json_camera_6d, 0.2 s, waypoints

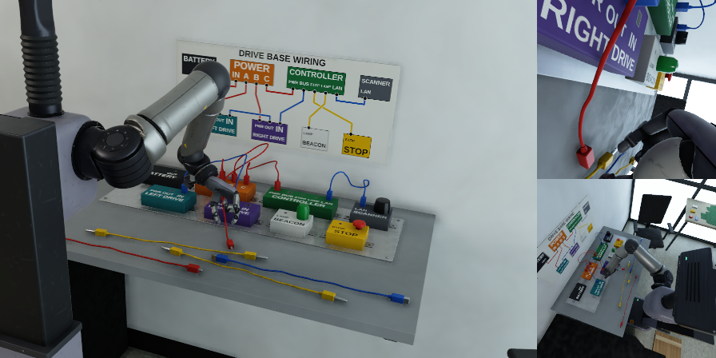R -110 106 1496, 3 93 -38, 98 5 19, 16, tips 12 19 105, 13 59 106, 5 37 62, -8 34 55. Base. Camera 735, 5 -92 -38
{"arm": {"position": [-0.110, 0.106, 1.496], "rotation": [-0.194, 0.374, 0.907, 0.981, 0.049, 0.190], "gripper": 0.016, "thumb": [0.012, 0.019, 0.105], "index": [0.013, 0.059, 0.106], "middle": [0.005, 0.037, 0.062], "ring": [-0.008, 0.034, 0.055]}, "base": [0.000, 0.000, 0.000]}

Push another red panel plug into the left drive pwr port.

{"arm": {"position": [-0.107, 0.111, 1.496], "rotation": [-0.182, 0.360, 0.915, 0.983, 0.053, 0.175], "gripper": 0.015, "thumb": [0.012, 0.019, 0.105], "index": [0.013, 0.059, 0.106], "middle": [0.005, 0.036, 0.062], "ring": [-0.008, 0.034, 0.055]}, "base": [0.000, 0.000, 0.000]}
